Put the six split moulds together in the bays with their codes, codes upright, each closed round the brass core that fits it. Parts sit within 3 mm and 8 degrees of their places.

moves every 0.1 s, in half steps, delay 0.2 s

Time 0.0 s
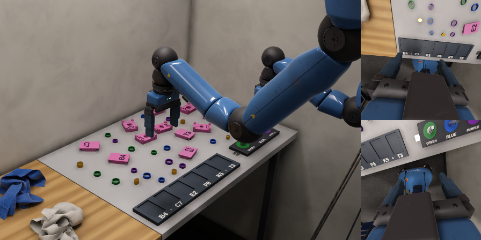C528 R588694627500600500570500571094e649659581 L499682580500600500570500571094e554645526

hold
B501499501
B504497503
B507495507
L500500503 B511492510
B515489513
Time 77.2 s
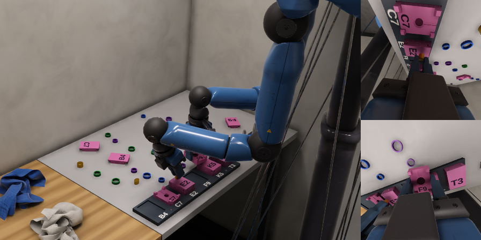C528 R529727610500600501573499568047e599673646 L512725580532588535427500569013e572674550

R499522464500488500500 L480516470500494500500
R500518484 L489514486500496500500
R501512494 L497510497
R500508500 L503508500
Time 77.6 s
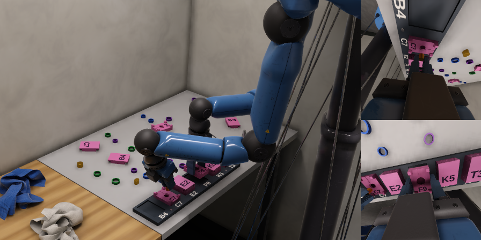C528 R530731598500600501563499577047e596672642 L506727570530588537423500563013e568674549

hold
R500502500 L500502500
hold
hold
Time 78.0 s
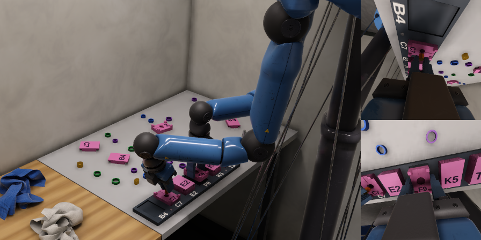C528 R529732598500600501564500577047e596672642 L506729570530588537422500563013e569674549

hold
R500504500 L500506500
R500512500 L499512498
R500516500 L499512498
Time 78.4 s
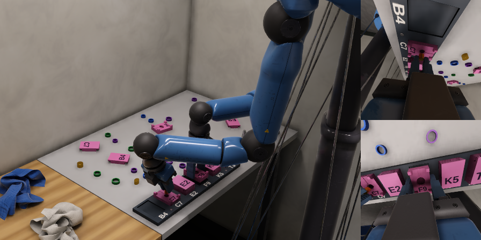C528 R529733598500600501564500577047e596672642 L506730570530588537422500563013e568674549

R500514500 L500510500
R500512500 L500510500
R500508500 L500510500
L500512500
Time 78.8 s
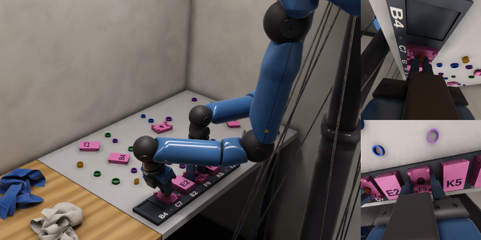C528 R529736598500600501564500577047e596672642 L506732570530588537422500563013e568674549

L500516500
hold
hold
hold
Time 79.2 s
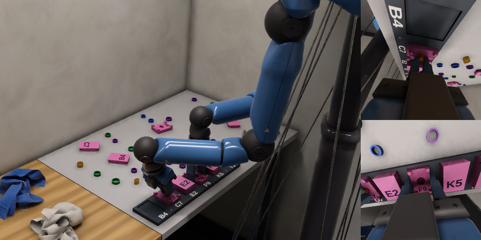C528 R530737598500600500564500577047e596672642 L506732570530588537423500563013e568674549

hold
L499512498
L497512500
hold
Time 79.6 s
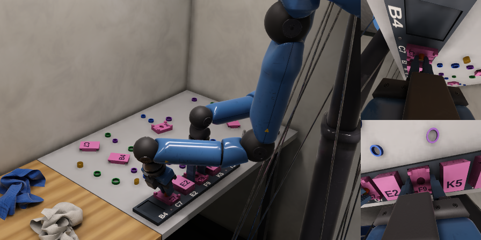C528 R530737598500600500564500577047e596672642 L506732570530588537423500563013e568674549

L496508498
R497502500500500500500 L495506497
L496506495
R497502500500500500500 L498506494
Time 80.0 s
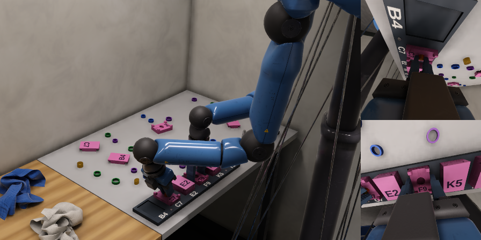C528 R530737598500600500563500577047e596672642 L506733570530588537423500563013e568674549

hold
L499506496
hold
L497506497
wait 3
R499502498500500500510 L497504497498500501510
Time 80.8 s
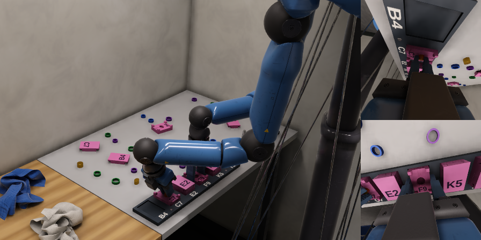C528 R530737598500600500563500577047e596672642 L506733570530588537423500563013e568674549

R499500498 L497502497498500501508
L497500497
hold
hold
R500496500 L501498502
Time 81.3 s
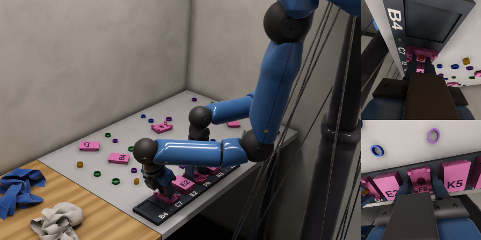C528 R529737598500600500563500577057e596672642 L506733570530588537422500563023e568674549

R501484502 L501488502
R500470503 L503476500498500501500
R500466510 L506472501494500505500
R501468520500500500537 L511474504489500509540
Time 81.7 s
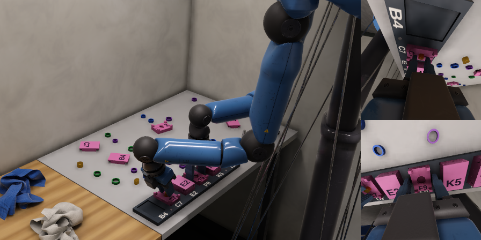C528 R529733598500600500563500577057e596672642 L506731570529588536422500563021e569674549

R499474537 L519482508483500514540
R498480551 L525492508478500518540
R498488561 L528498508474500522540
R498496564 L529500510472500523540
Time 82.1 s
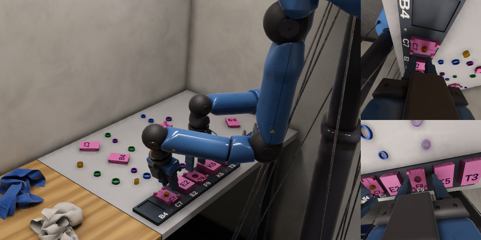C528 R529727606500600500563500577068e598673645 L510727571520595525422500563041e577674549

R498500558 L528502508475500520539
R498500551 L522502505480500516500
R499500540 L515502503485500513500
R497500528 L510500502490500510500
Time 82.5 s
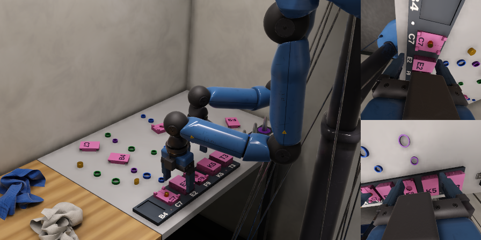C528 R528727618500600500563500577094e602674648 L515727573505600506422500563094e588673545

R498500520 L505500503495500507500
R500500513 L504500502497500503500
R499500506 L503500500
hold
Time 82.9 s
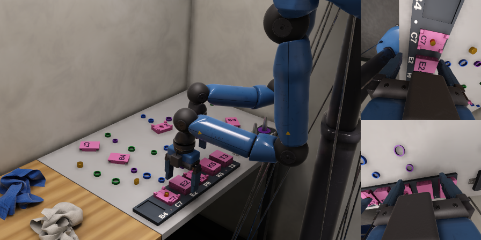C528 R528727623500600500563500577094e603674649 L517727573500600500422500563094e591672543

R500500500
hold
B500501500
B502508500
B507521499
B512535499
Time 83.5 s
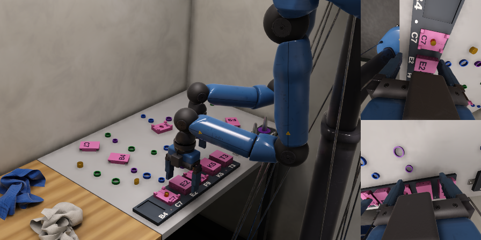C528 R528727623500600500563500577094e603674648 L517727573500600500422500563094e590672542

B516546499
B518553499
B518555499
B517551499
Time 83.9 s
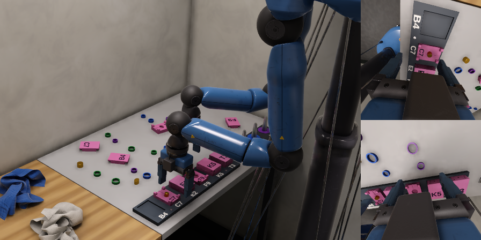C528 R518727610500600500564500577094e591674633 L507727560500600500423500563094e578672527

B514543499
B510531499
B505517499
hold
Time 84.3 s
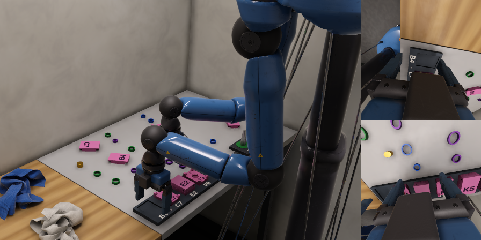C528 R503727591500600500564499577094e579674616 L492727541500600501423500564094e566672510

hold
hold
hold
hold
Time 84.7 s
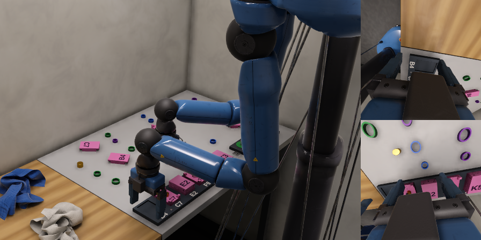C528 R503727590500600500564500577094e578674616 L491727540500600500423500564094e565672509

hold
R499504506500498500469 L493504504500504500460 B500500500
R501506520500494500500 L489504514498508501460
R502506537500486500500 L480502529495516504460
